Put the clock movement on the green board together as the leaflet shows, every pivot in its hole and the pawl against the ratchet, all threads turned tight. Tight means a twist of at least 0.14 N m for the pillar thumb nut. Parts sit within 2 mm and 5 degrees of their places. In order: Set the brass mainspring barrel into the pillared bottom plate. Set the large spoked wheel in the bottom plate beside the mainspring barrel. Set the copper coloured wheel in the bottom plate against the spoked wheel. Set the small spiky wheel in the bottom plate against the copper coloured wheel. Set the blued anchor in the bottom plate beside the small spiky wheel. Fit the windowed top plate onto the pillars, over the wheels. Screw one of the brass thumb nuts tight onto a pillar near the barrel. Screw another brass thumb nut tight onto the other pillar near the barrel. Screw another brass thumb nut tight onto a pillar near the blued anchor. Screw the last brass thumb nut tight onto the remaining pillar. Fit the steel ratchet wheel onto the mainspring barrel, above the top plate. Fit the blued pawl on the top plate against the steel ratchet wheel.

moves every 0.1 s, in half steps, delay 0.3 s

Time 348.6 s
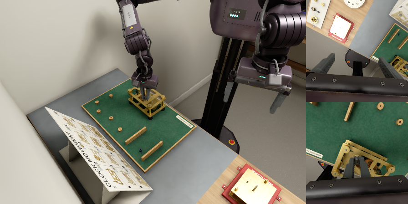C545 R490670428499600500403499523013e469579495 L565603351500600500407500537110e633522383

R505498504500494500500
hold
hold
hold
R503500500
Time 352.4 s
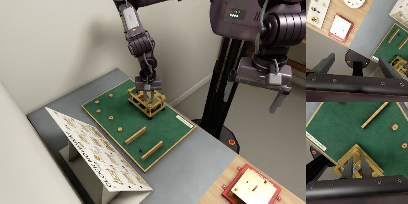C545 R492668417501600500401501490018e469581484 L565603351500600500407500537110e633522384

R484514399500486503500e537492399
R483530402498488501500
R485548415498488501500
R490566441498488501500
R498572465498488501500
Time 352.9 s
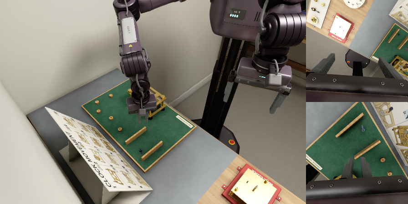C545 R487670387500600500403500477018e475577456 L565603351500600500407500537110e633522384

R501560487498488501500
R503542500498488501500
R502522506
hold
hold
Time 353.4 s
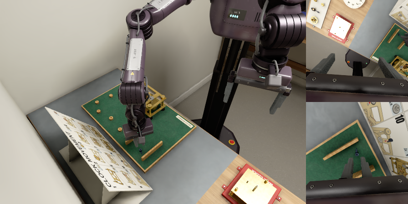C545 R484686371500600500406500466018e488585439 L565603351500600500407500537110e633522384

R504498502
hold
hold
hold
hold
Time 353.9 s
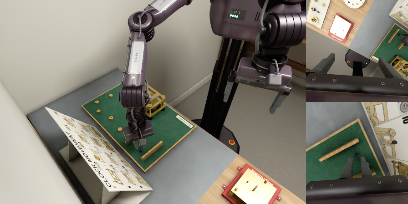C545 R484689371500600500407500463018e489586439 L565603351500600500407500537110e633522384

R503498505
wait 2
R502504503
R502510503502502499500
R504520502
R504528502
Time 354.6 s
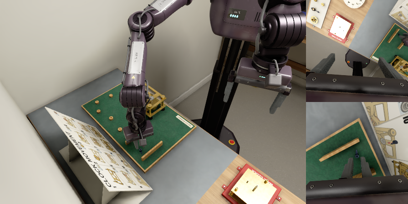C545 R484689372500600500407500463018e488586439 L565603351500600500407500537110e633522384

R502524503
R502516503
hold
hold
R502496503
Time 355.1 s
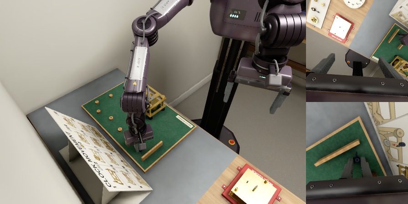C545 R484695372501600501407501464018e492590436 L565603351500600500407500537110e633522384

hold
hold
R504498502500500500482
hold
R503496505
hold
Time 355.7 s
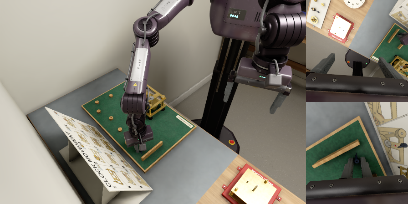C545 R484696371501600500407501464018e493590436 L565603351500600500407500537110e633522384

hold
hold
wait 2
R502488503500482503500
R502468503500450503500
R504448509500430500500
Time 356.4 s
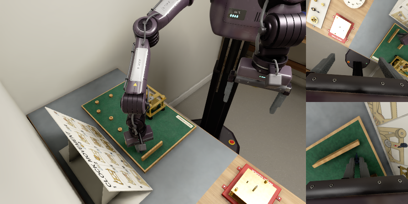C545 R484696372501600500407501464011e493590436 L565603351500600500407500537110e633522384

R505432518502426499500
R506426533500424500500
R508430550500424500500
R510442564502426499500
R511454572503426500500
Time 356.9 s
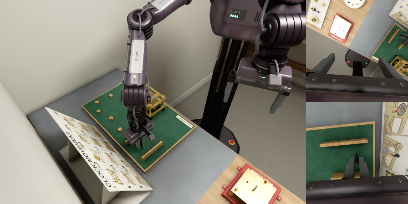C545 R484688372500600500428500431011e486583440 L565603351500600500407500537110e633522384

R513468579500424500500
R514476583500424500500
R513484586500424500500e475472562
R512490587502424499500
R512494587502426499500
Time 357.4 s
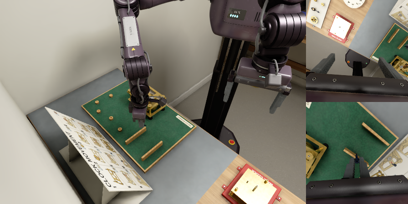C545 R486672390499600500500500400011e473571457 L565603351500600500407500537110e633522384

R513498586500426500500
R513498581501424502500
R511498572501424502500
R508500558500424500500
R507500541502424499500
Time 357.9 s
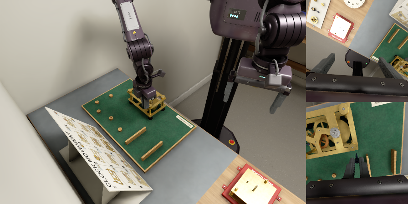C545 R489670414500600500567500426011e467566477 L565603351500600500407500537110e633522384

R504498524502442499500
R503498508500474500500
hold
hold
hold
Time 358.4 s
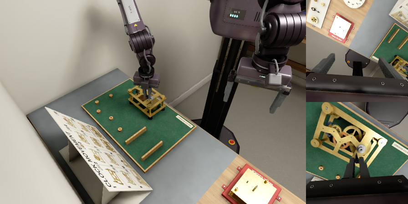C545 R491670428500600500599500484011e467566489 L565603351500600500407500537110e633522384

hold
hold
R504498502500498500500
R503498500
hold
hold
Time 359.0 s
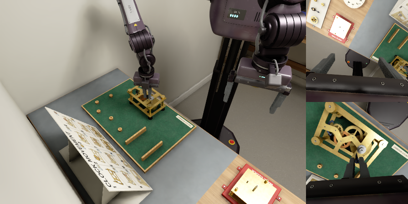C545 R491670428500600500599500487011e467566489 L565603351500600500407500537110e633522384

hold
R501500502
R501506502
R501510502
R503510500
R504508502
R502508503
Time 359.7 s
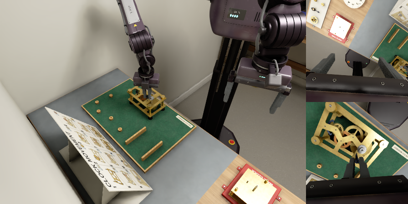C545 R491670428500600500599500488011e467566489 L565603351500600500407500537110e633522384

R501510502e500496486
R503510500
R503508500
R503510500
R503508500
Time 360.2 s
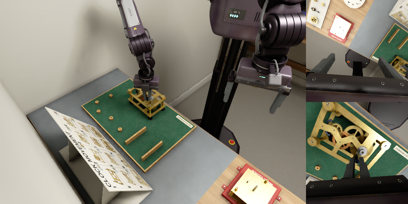C545 R490674428500600500599500488011e467566487 L565603351500600500407500537110e633522384

R501504502
R503498500
hold
hold
hold
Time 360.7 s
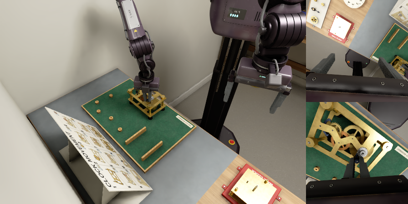C545 R491676428500600500599500488011e467566486 L565603351500600500407500537110e633522383

hold
hold
R503498500500508500500
R503498500500514500500
R503498500500510500500
hold
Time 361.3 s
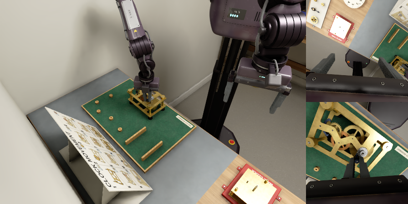C545 R491676428500600500599500487011e467566486 L565603351500600500407500537110e633522383

hold
R503498500498500501510
R503498500498500501507
hold
hold
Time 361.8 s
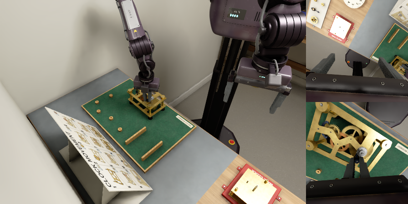C545 R491676428500600500598500481011e467566486 L565603351500600500407500537110e633522383

hold
hold
R502496503
R502484503
R502466503
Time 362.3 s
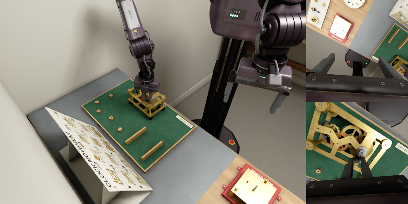C545 R491676428500600500598500481018e467566486 L565603351500600500407500537110e633522383

R504448502
R504434502
R503422500
R503416500
R501426502
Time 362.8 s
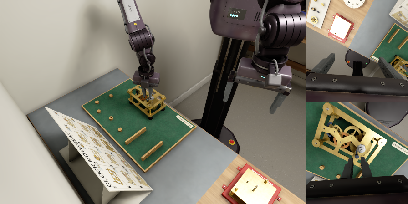C545 R491667428500600499598500481018e467565490 L565603351500600500407500537110e633522383

R502444503
R504470502
R503490500
hold
hold
